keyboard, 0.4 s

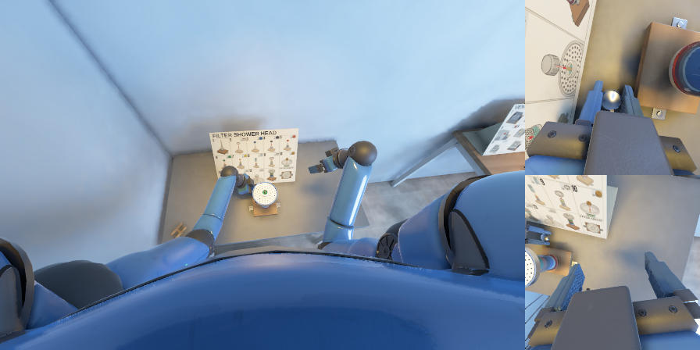R 245 630 395, -20 90 39, 89 0 45, 94. L -49 882 390, 42 91 5, 12 0 -99, 31. Base. Camera 905, 0 88 48, 100 0 0

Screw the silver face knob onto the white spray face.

L> d3 r72 w6 q3 x10
